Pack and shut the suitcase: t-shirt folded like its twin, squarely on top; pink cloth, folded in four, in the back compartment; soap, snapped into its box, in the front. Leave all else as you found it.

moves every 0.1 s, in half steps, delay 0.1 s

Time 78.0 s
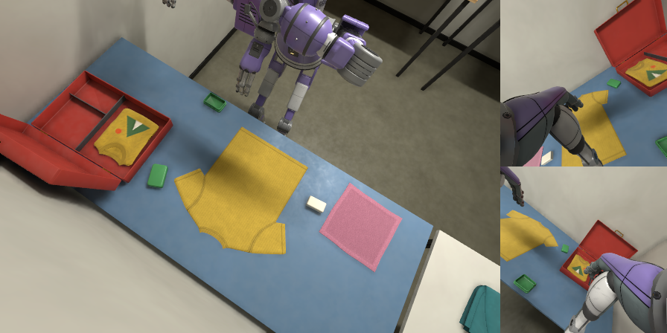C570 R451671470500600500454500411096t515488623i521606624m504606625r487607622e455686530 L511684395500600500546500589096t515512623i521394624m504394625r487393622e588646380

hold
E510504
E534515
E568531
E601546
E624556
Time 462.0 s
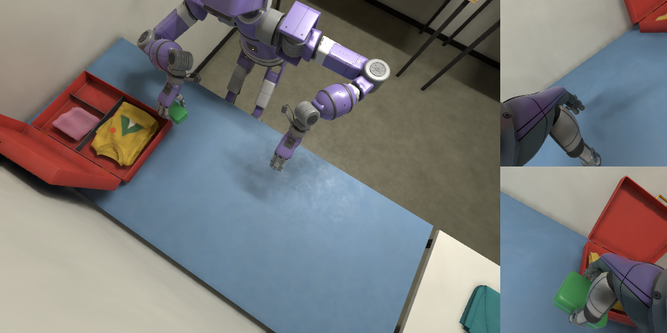C570 R440742392505600496434500425060t516508625i521584625m504584626r488584622e411729465 L547743347500600501550499586084t515503624i521403626m504404625r487403622e625688405

B505502501
hold
B502501500
hold
B502501500
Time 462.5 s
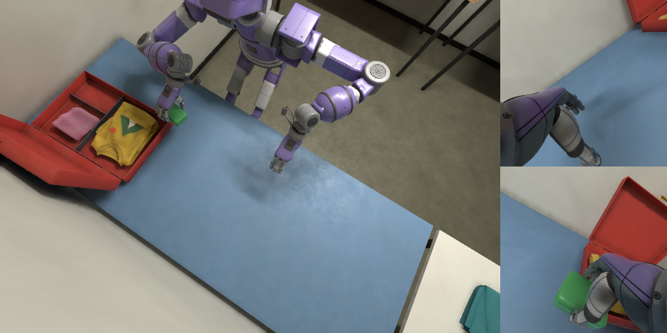C570 R439742390505600496434500425060t516508625i521584625m504584626r488584622e410729462 L547743345500600501550499586084t515503624i521403626m504404625r487403622e625688403

B503501501
B505501501
B506502501
B507503500
B508504501
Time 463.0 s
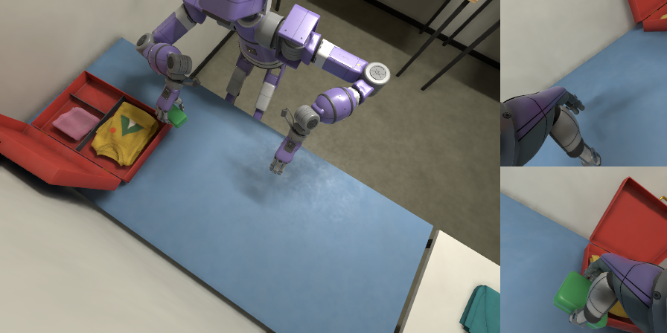C570 R439742388506600496434500425060t516508625i521584625m504584626r488584622e410729460 L547743343500600501550499587084t515503624i521403626m504404625r487403622e625688402

B509504501
B510504501
B510503501
B510503501
B510504501
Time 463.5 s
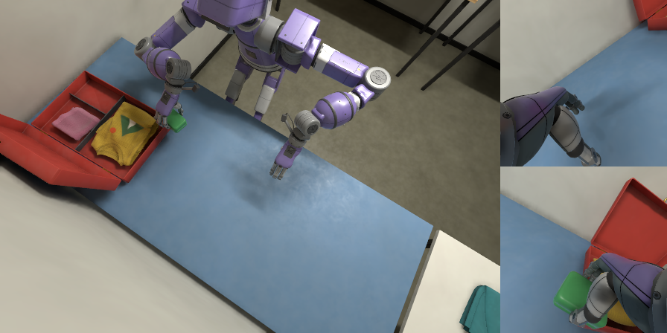C570 R439742382505600496434500425060t516508625i521584625m504584626r488584622e409729455 L547743337500600501550499587084t515503624i521403626m504404625r487403622e624688397

B510504501
B509504501
B507503501
B506502501
B505501501
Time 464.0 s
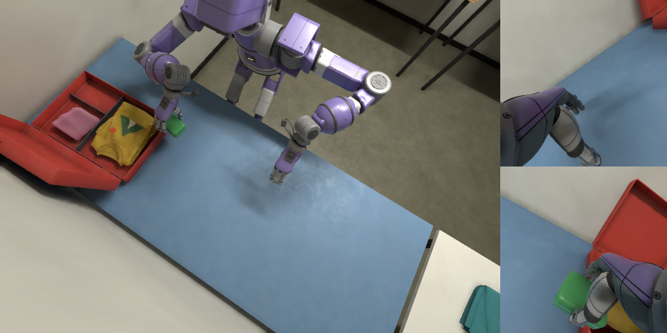C570 R439742377506600496434500425060t516508625i521584625m504584626r488584622e409729449 L547743333500600501549499587084t515503624i521403626m504404625r487403622e624688392

B503501501
hold
B501501500
B502501500
B503501500
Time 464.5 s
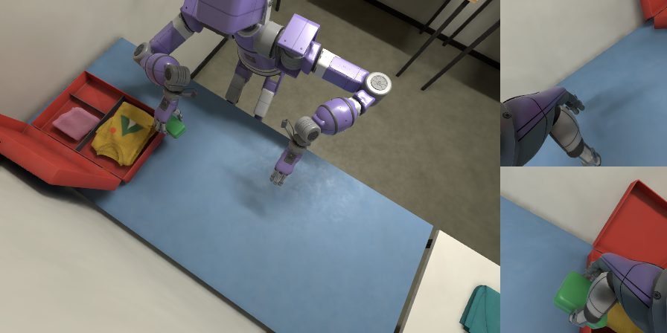C570 R439742376505600496434500424060t516508625i521584625m504584626r488584622e409729448 L547743332500600501549499587084t515503624i521403626m504404625r487403622e624688391

B505501500
B506502501
B507503501
B508504501
B509504501
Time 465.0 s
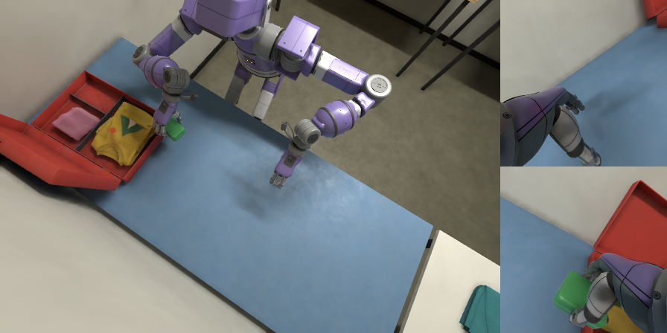C570 R438742373506600496435500424060t516508625i521584625m504584626r488584622e408729445 L547743329500600501549499587084t515503624i521403626m504404625r487403622e624688389

B510504501
B511504501
B510504501
B510503501
B509503501
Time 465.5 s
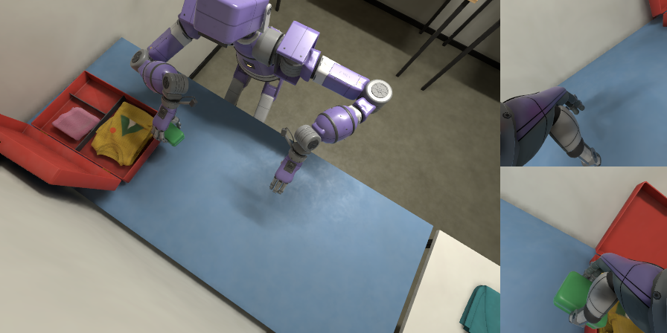C570 R438742367506600496435500424060t516508625i521584625m504584626r488584622e408729439 L547743323500600501549499587084t515503624i521403626m504404625r487403622e623688383

B509503501
B508503501
B507503501
B505502501
B504502501
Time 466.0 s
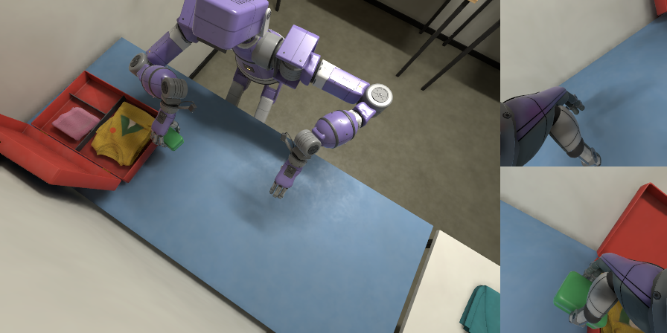C570 R438742362506600496435500424060t516508625i521584625m504584626r488584622e407729434 L546743319500600501548499587084t515503624i521403626m504404625r487403622e623688379

hold
hold
B501500500
B503501500
B506502500
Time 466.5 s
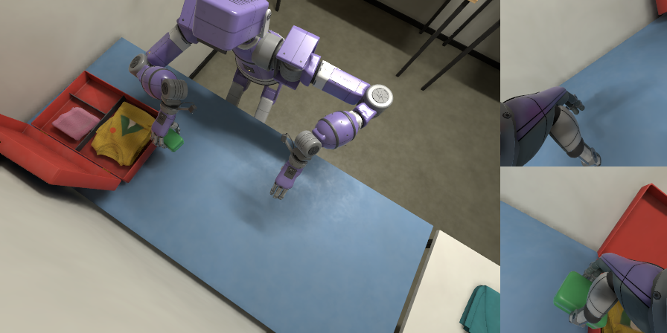C570 R438742361506600496435500424060t516508625i521584625m504584626r488584622e407729433 L547743318500600501548499588084t515503624i521403626m504404625r487403622e623688378

B508503501
B509503501
B509504501
B509504501
B509504501
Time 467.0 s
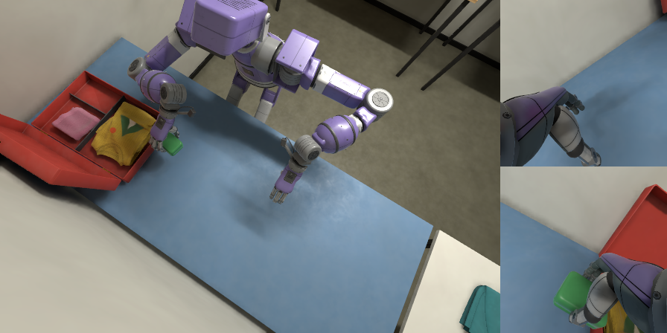C570 R437742356506600496435500424060t516508625i521584625m504584626r488584622e407729428 L546743314500600501548499588084t515503624i521403626m504404625r487403622e622688374

B509503501
B508503501
B506502501
B503501501
hold
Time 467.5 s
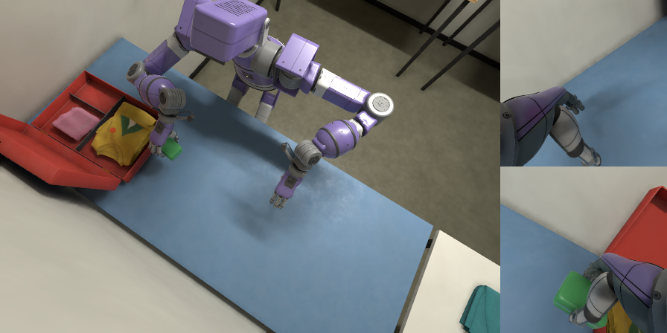C570 R437742352506600496436500423060t516508625i521584625m504584626r488584622e406729423 L546743309500600501548499588084t515503624i521403626m504404625r487403622e622688370

hold
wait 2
E499499
E486490
E460471
E426446
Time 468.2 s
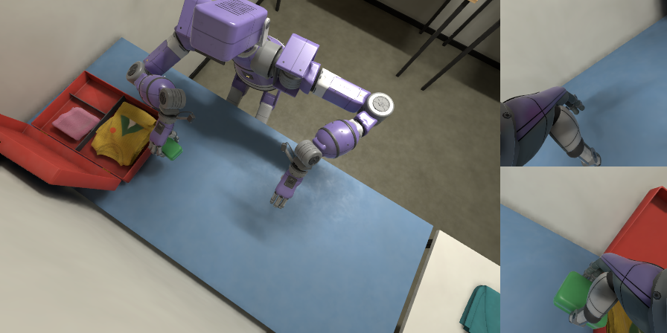C570 R437742352506600496436500423060t516508625i521584625m504584626r488584622e406729423 L546743310500600501548499588084t515503624i521403626m504404625r487403622e622688370

E393422
E371406
E363399
E372406
E396423
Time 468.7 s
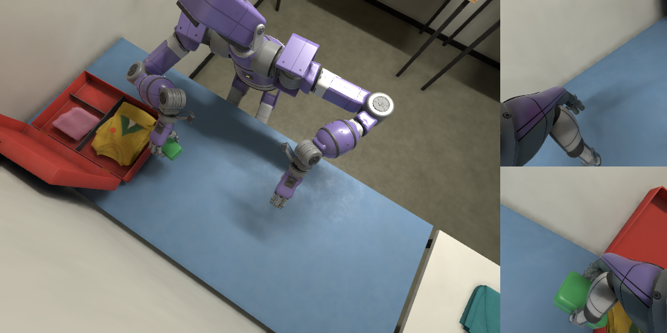C570 R437742352506600496436500423060t516508625i521584625m504584626r488584622e406729423 L546743310500600501548499588084t515503624i521403626m504404625r487403622e622688370

E431450
hold
hold
hold
hold
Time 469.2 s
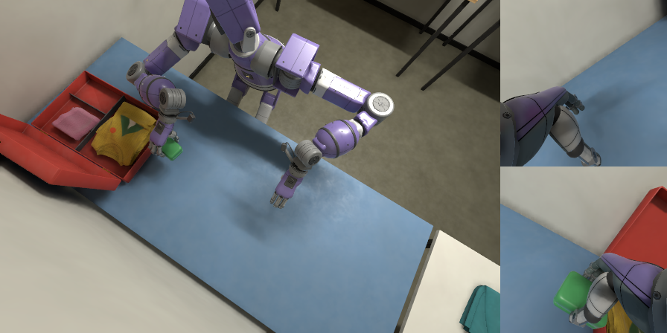C570 R437742352506600496436500423060t516508625i521584625m504584626r488584622e406729423 L546743310500600501548499588084t515503624i521403626m504404625r487403622e622688370

hold
hold
R493498507500504500500
R483498515500506500500e485486517
R471496523500510500500e472474529
R462496530500514500500e465464536
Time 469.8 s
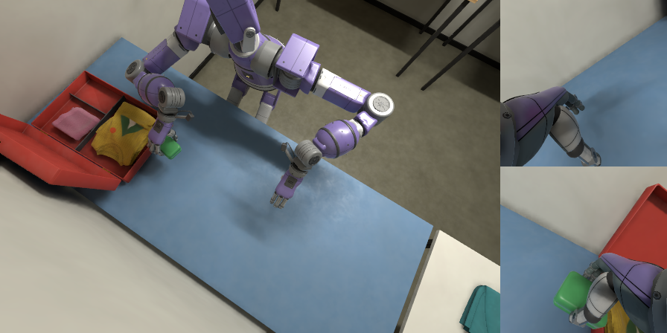C570 R435742354505600496434500425060t516508625i521584625m504584626r488584622e405728424 L546743310500600501548499588084t515503624i521403626m504404625r487403622e622688370

R453494536500520500500e461456546
R445494543502522500500e459450555
R436494549500526500500e468458563
R431496554500528500500e477472567
R429494556500530500500e484476566
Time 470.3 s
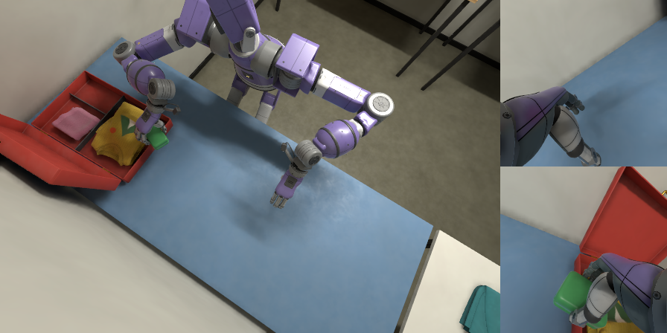C570 R421741364505600495421500439060t516508625i521584625m504584626r488584622e396717437 L546743310500600501548499588084t515503624i521403626m504404625r487403622e622688370

R429496556502530500500e486474566
R429498552502530500500
R432500550502530500500
R432500548500532500500
R437500545500530500500
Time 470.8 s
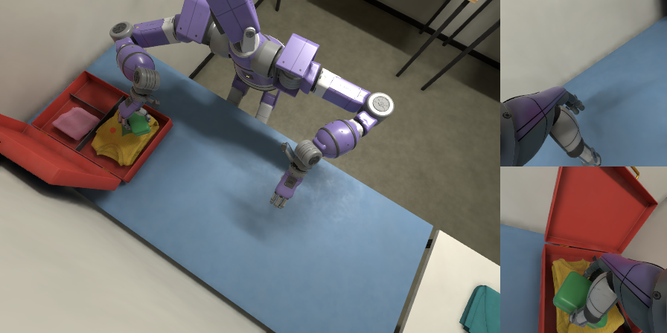C570 R403740378503600494407501463060t516508625i521584625m504584626r488584622e392711454 L546743310500600501548499588084t515503624i521403626m504404625r487403622e622688370

R437500543500530500500
R437502543502530500500
R437502543502530502500
R439502544500530502500
R437502545500530500500t499520498i500488499r499497499
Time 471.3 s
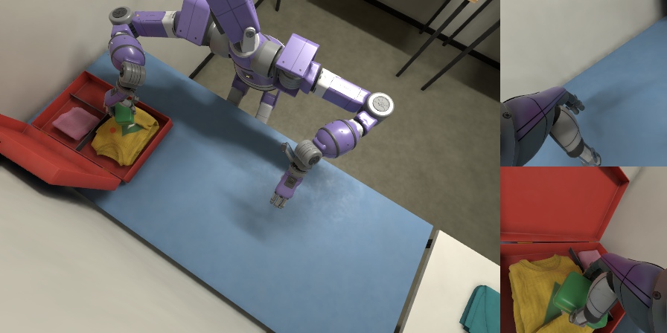C570 R387741389501600494401501489060t516508625i521584625m504584626r488584622e392704466 L546743310500600501548499588084t515503624i521403626m504404625r487403622e622688370

R437504545500530500500
R434504547500530500500
R434506549500530500500
R434508551500528500500
R433510553500528502500
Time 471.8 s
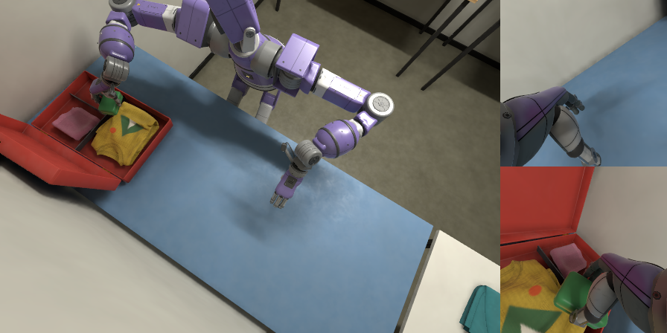C570 R370742401500600493401501515060t515508625i522584625m504584626r487584621e393697476 L546743310500600501548499588084t515503624i521403626m504404625r487403622e622688370

R430516558502530502500
R430520558502530500500
R437520555500526500500
R444518549500522502500
R451516542500518502500
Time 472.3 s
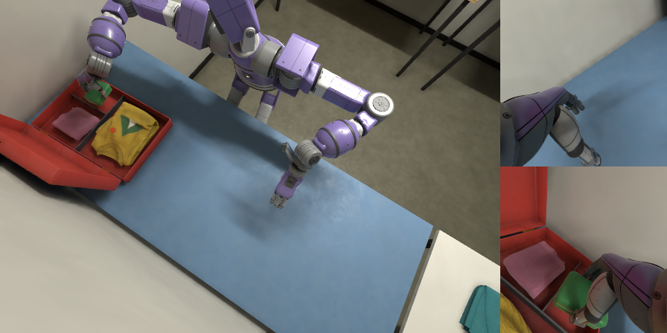C570 R353747415498600494408501539060t515508625i522584625m504584626r487584621e395690481 L546743310500600501548499588084t515503624i521403626m504404625r487403622e622688370

R459514535500516500500
R471512527500512500500
R478508520502508500500
R488504512
R495500503500502500500
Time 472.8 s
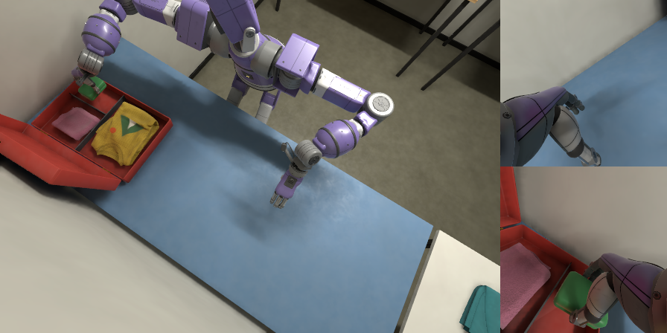C570 R344750423498600494413501549060t515508625i522584625m504584626r487584621e396688483 L546743310500600501548499588084t515503624i521403626m504404625r487403622e622688370

hold
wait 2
R500500500
R500504500
R500508500t501521498r501496500
R498512500
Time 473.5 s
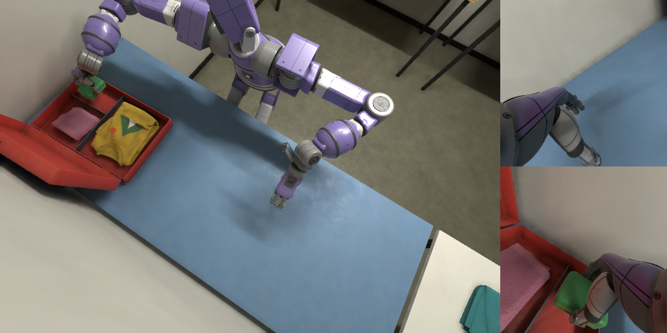C570 R344750423498600494413501549060t515508625i522584625m504584626r487584621e396688482 L546743310500600501548499588084t515503624i521403626m504404625r487403622e622688370

R498512500
R498512500
R500510500
R500510502
R500512502
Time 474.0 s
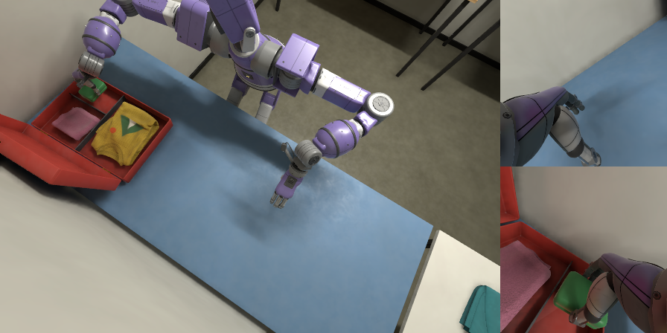C570 R344753423498600494413501549060t515508625i522584625m504584626r487584621e395690482 L546743310500600501548499588084t515503624i521403626m504404625r487403622e622688370

R498512502500500502500
R498512500
R500510500
R500510500
R500510500
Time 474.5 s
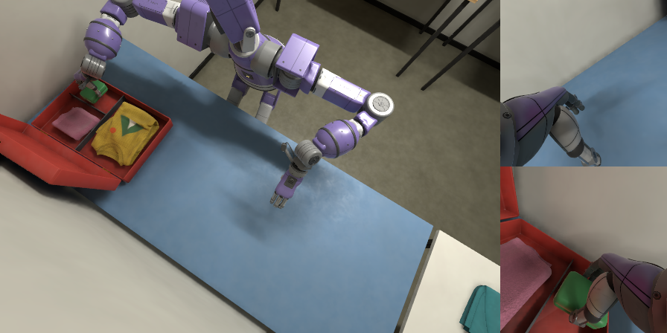C570 R343757423497600494413500549060t515508625i522584625m504584626r487584621e395691482 L546743310500600501548499588084t515503624i521403626m504404625r487403622e622688370

R500512500
R500512500
R500512500
R500512500
R500510500
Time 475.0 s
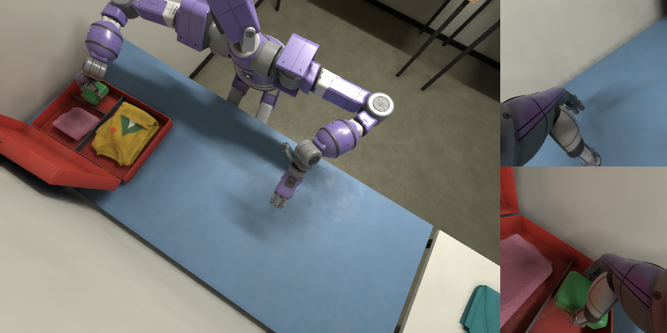C570 R343760423497600494413500549060t515508625i522584625m504584626r487584621e395692481 L546743310500600501548499588084t515503624i521403626m504404625r487403622e622688370

R500510500
R500510500
R500512500
R500512500
R500512500
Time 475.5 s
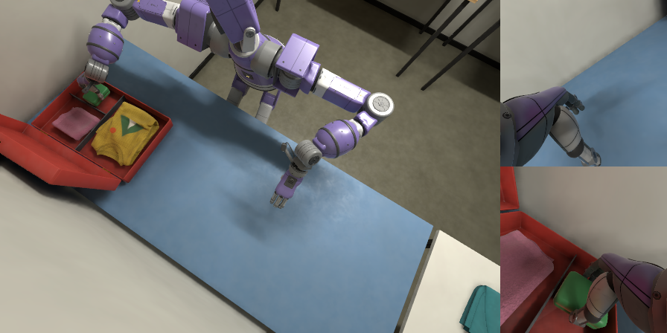C570 R343763423497600494413500549060t515508625i522584625m504584626r487584621e395693481 L546743310500600501548499588084t515503624i521403626m504404625r487403622e622688370

R500512500
R500512500
R500512500
R500510500
R500510500
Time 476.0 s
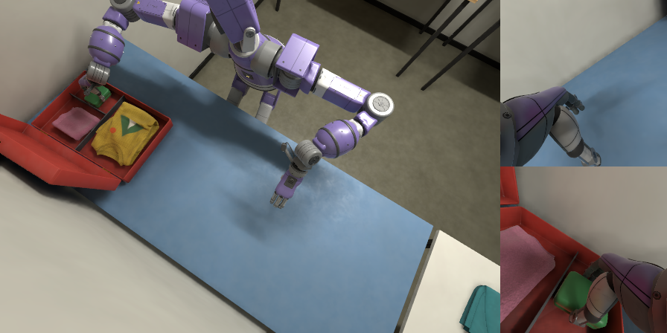C570 R343766423497600494413500549060t515508625i522584625m504584626r487584621e395695480 L546743310500600501548499588084t515503624i521403626m504404625r487403622e622688370

R500508500
R500500500
hold
R500500500
hold
hold
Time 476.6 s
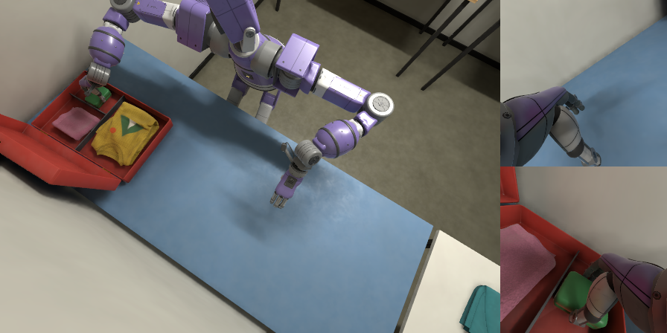C570 R343767423497600494413500549063t516507625i522585625m504585626r487585621e395695480 L546743310500600501548499588084t515503624i521403626m504404625r487403622e622688370

hold
Rt500520498r500497500
Rt500509500i500494500m500497500r500499500
Rt500499500i500501500m500501500r500501500
hold
Rt500499500i500502500m500502500r500502500
Rt500498500i500502500m500502500r500502500
Rt500497500i500503500m500503500r500504500
Rt500492500i500508500m500509500r500509500
Rt500494500
hold
Rt499500500i499502500
hold
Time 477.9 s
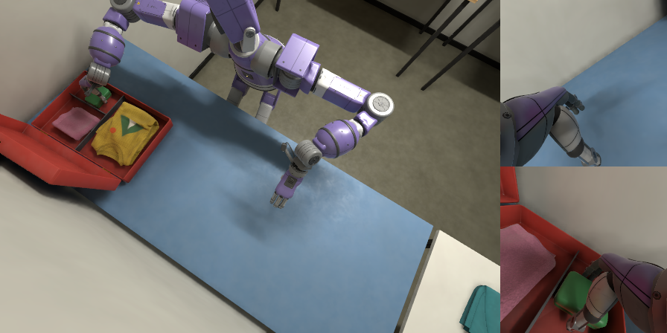C570 R343767423497600494413500549080t515499625i521594626m504595626r487595621e395695480 L546743310500600501548499588084t515503624i521403626m504404625r487403622e622688370

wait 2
R500498500m500499500
R500496500
R500492500
R500482500
R500470500
R500454500
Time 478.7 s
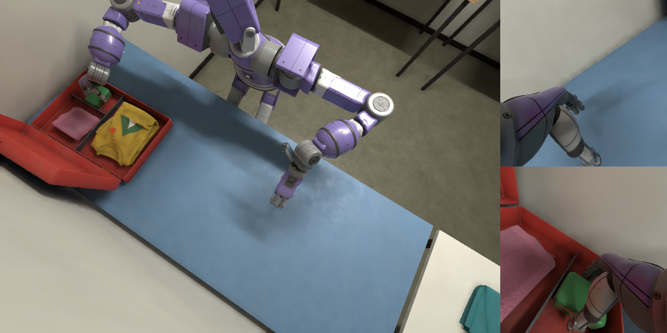C570 R343765423497600494413500549080t515499625i521595626m504594626r487595621e395694480 L546743310500600501548499588084t515503624i521403626m504404625r487403622e622688370

R500440500
R500448500
R500472500
hold
hold
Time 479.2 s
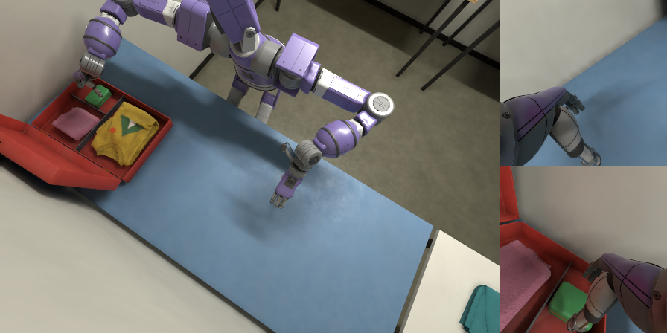C570 R343754423497600494413500549080t515499625i521595626m504594626r487595621e395690482 L546743310500600501548499588084t515503624i521403626m504404625r487403622e622688370

R500500500t500499500r500499500
R500494500500498500500t500505500i500495500m500495500r500493500
R500486498500494500500t500510500i500489500m500489500r500488500
R498476498498490502500t500510500i500489500m500489500r500488500
R501470496498486502500t500510500i500489500m500488500r500488500
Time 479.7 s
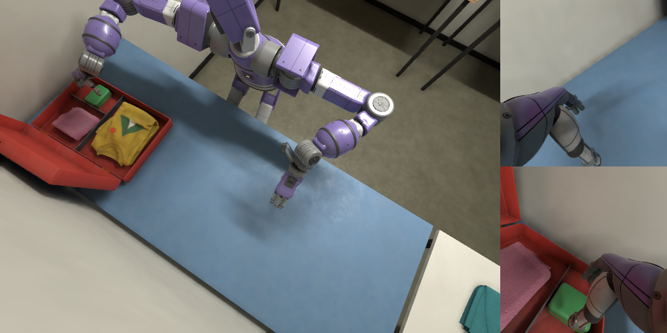C570 R343752423497600494412500547066t515506625i521587626m504587626r487586621e396689482 L546743310500600501548499588084t515503624i521403626m504404625r487403622e622688370

R501462494499484504500t500509500i500489500m500487500r500488500
R500456490499480504500t500509500i500488500m500487500r500488500
R498448489497478504500t500509500i500488500m500488500r500489500
R498442487497476504500t500510500i500494500m500493500r500495500
R501438484497472504500t500511500i500494500m500496500r500496500
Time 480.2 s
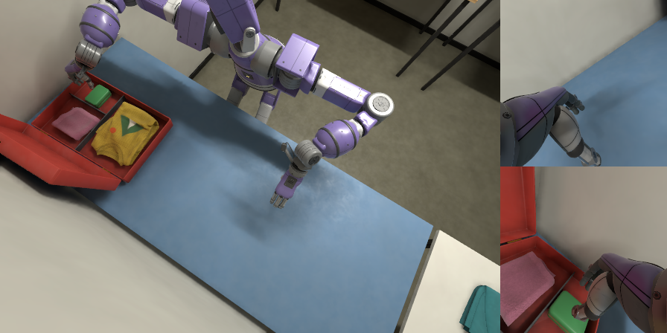C570 R343741421495599491405498532035t515519625i521570626m504568626r487568622e398681486 L546743310500600501548499588084t515503624i521403626m504404625r487403622e622688370

R500434480497470506500t500504499i500495499m500497499
R500432478495470507500t500501500i500497500m500499500
R500434476495470507500t500502500
R501434472495472507500
R502436470494472509500
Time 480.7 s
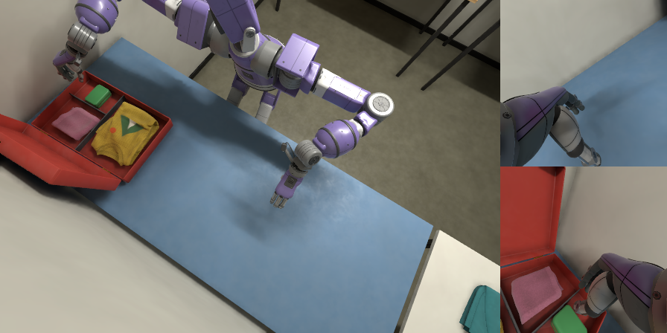C570 R343724415492599487400493506024t515526625i521565626m504565626r487566621e401674490 L546743310500600501548499588084t515503624i521403626m504404625r487403622e622688370

R503438464492472509500
R505440462492474511500
R505440460492474511500
R504438456492472513500e493518495
R503440454492474513500
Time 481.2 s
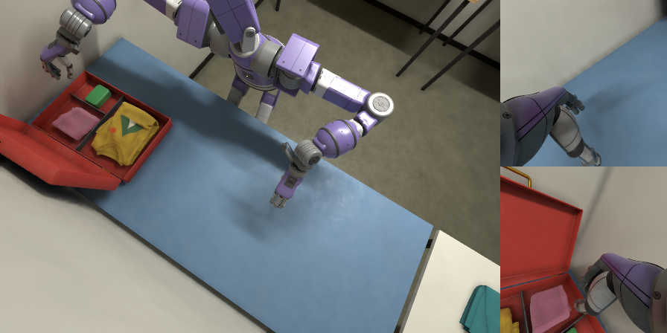C570 R344708405488597478403484483022t515528625i521565626m504565626r487566621e402673491 L546743310500600501548499588084t515503624i521403626m504404625r487403622e622688370

R503442452491474515500
R503444450491474515500
R504442448491472517500
R502444445490472519500
R500442445492472519500
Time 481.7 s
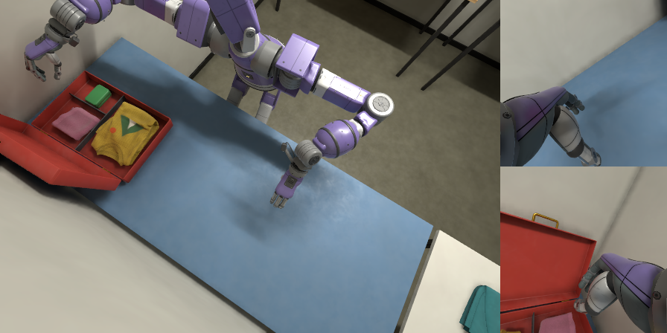C570 R344693392482593467412470462022t515528625i521565626m504565626r487566621e398681486 L546743310500600501548499588084t515503624i521403626m504404625r487403622e622688370

R497438440492474519500e469578417
R498436436492474521500e475556408
R497432430492474523500e481532407
R497434428494474521500
R494438424494476521500
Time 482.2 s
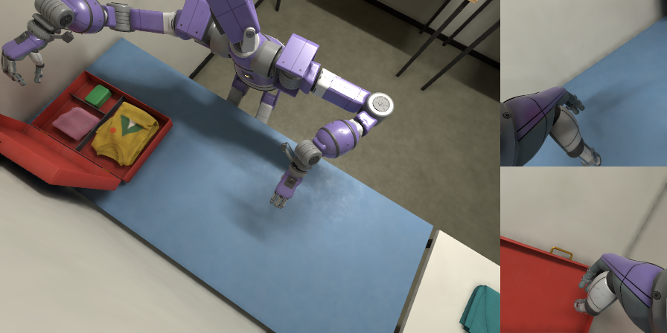C570 R343676376475586456431452446022t515528625i521565626m504565626r487566621e391697465 L546743310500600501548499588084t515503624i521403626m504404625r487403622e622688370

R490450423494478519500
R486464422494480519500
R482476421497482518500
R480488423497486516500
R479496427498488512500
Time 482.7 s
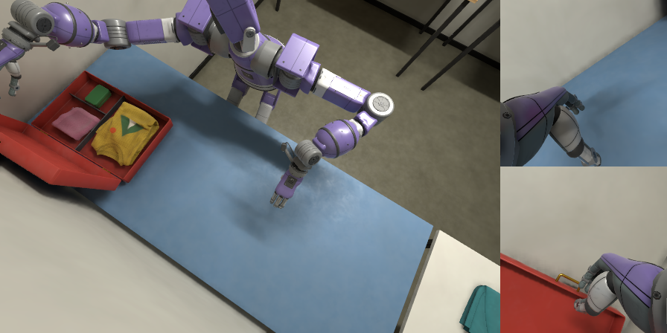C570 R340666355471581448450441436022t515528625i521565626m504565626r487566621e390695443 L546743310500600501548499588084t515503624i521403626m504404625r487403622e622688370

R478502433498490510500
R477502439497492507500
R479502447499494508500
R482502454499496506500
R486502465499498504500
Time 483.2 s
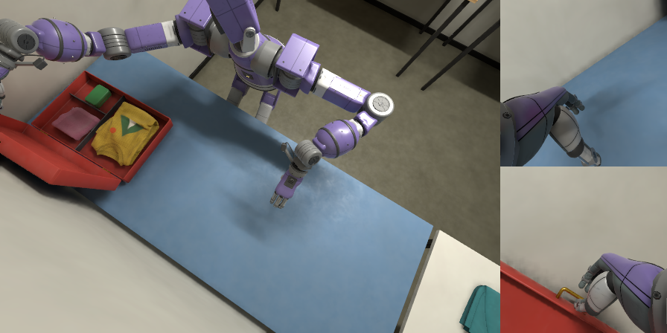C570 R335666339469578445460437433022t515528625i521565626m504565626r487566621e393691428 L546743310500600501548499588084t515503624i521403626m504404625r487403622e622688370

R489504473499498504500
R495502485
hold
hold
hold
Rt500503500i500498500m500497500r500498500
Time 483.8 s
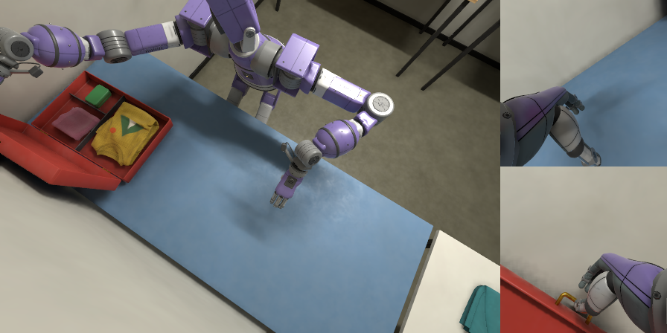C570 R333666334468577445462436433022t515528625i521565626m504565626r487566621e395689423 L546743310500600501548499588084t515503624i521403626m504404625r487403622e622688370

R496504497t500505499i500496499m500497499
R495506495t500502500i500498500
R495508493r500499500
R495508495
R495510495498500500500
R495510495
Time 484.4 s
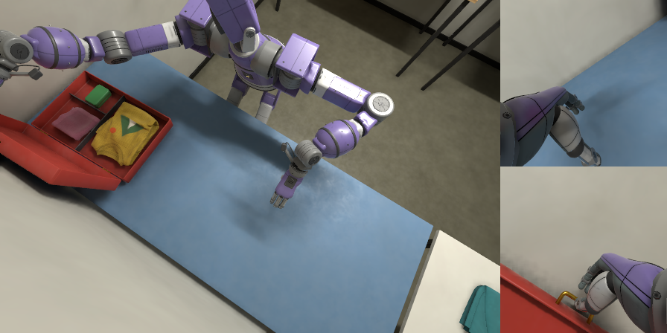C570 R332668333468577445462436433017t515531625i521563626m504562625r487564621e395689422 L546743310500600501548499588084t515503624i521403626m504404625r487403622e622688370

R495510493
R495508493
R495508493
R495510493
R497510493
